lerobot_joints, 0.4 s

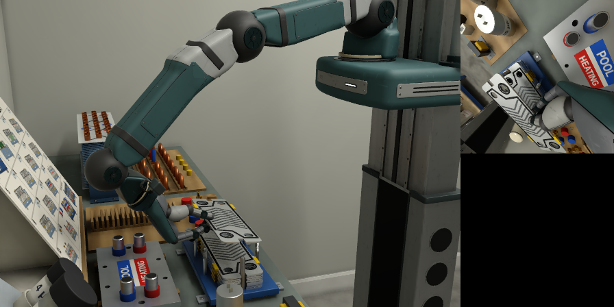R joints -13 91 43 93 2, 470 114 114, -97 -21 -10, 11 -1 -99, 0, tips 15 41 124, 21 54 126, 4 55 125. Torso joints 841. Base. Camera 717 1021 526, -30 -91 -28, -95 31 0
{"j1.pos": -13.4, "j2.pos": 91.2, "j3.pos": 43.1, "j4.pos": 92.8, "j5.pos": 2.2, "grip.pos": 0, "thumb_x.pos": 14.6, "thumb_y.pos": 40.9, "thumb_z.pos": 124.4, "index_x.pos": 20.6, "index_y.pos": 54.4, "index_z.pos": 125.8, "middle_x.pos": 3.7, "middle_y.pos": 55.4, "middle_z.pos": 124.9, "t1.pos": 840.8, "forward.pos": 0.0, "left.pos": 0.0, "turn_left.pos": 0.0}

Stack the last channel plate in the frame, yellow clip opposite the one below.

{"j1.pos": -13.7, "j2.pos": 93.1, "j3.pos": 40.4, "j4.pos": 94.8, "j5.pos": 2.4, "grip.pos": 0, "thumb_x.pos": 16.7, "thumb_y.pos": 57.0, "thumb_z.pos": 117.7, "index_x.pos": 20.0, "index_y.pos": 43.0, "index_z.pos": 121.1, "middle_x.pos": 4.1, "middle_y.pos": 49.6, "middle_z.pos": 122.3, "t1.pos": 840.8, "forward.pos": 0.0, "left.pos": 0.0, "turn_left.pos": 0.0}
